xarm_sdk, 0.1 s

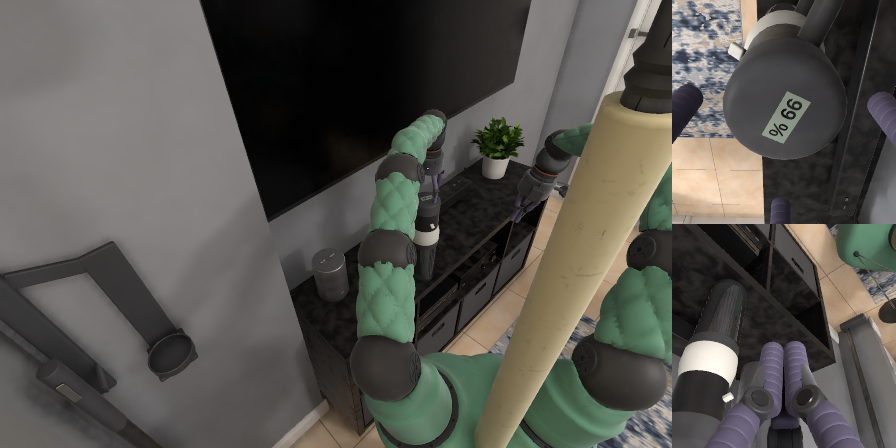R 580 -218 395, -3 28 -96, -79 -59 -15, 2. L 700 26 413, 0 0 -100, 27 96 0, 102. Camera -267 176 1116, 75 13 -64, 8 -99 -11
right.set_servo_cartesian([580.3, -218.1, 394.9, -171.3, 13.6, -51.0])
right.set_gripper_position(17)
left.set_servo_cartesian([699.8, 26.0, 413.4, 180.0, 0.2, 164.3])
left.set_gripper_position(850)

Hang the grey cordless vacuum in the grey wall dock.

right.set_servo_cartesian([579.8, -217.8, 394.2, -171.3, 13.6, -51.0])
right.set_gripper_position(352)
left.set_servo_cartesian([699.8, 26.2, 386.8, 180.0, 0.1, 164.3])
